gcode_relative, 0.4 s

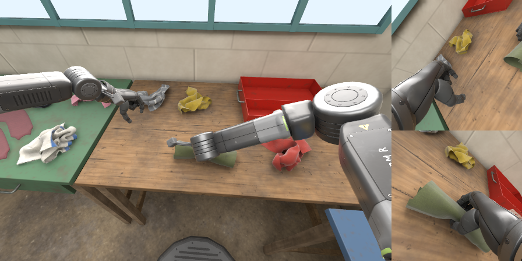R 463 7 815, 0 0 -100, 100 -8 0, 32, tips 17 28 123, 21 74 125, 4 75 125, -12 75 121, -27 73 109. L 544 278 934, 0 0 -100, -89 45 0, 31, tips 15 -15 124, 15 -79 125, 6 -43 75, -10 -40 66, -22 -39 60. Base. Head 4 46. Camera 96 8 1373, 66 5 -75, 7 -100 0

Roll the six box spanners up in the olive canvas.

T1 G91 G1 X0.0 Y0.0 Z0.0 A0.0 B0.0 C0.0 S16.3
T1 M100 (middle) -0.2 -1.0 -0.4
T1 M100 (ring) -0.2 -2.1 0.3
T1 M100 (little) 0.0 -1.2 0.0
T2 G91 G1 X0.0 Y0.0 Z0.0 A0.0 B0.0 C0.0 S31.5
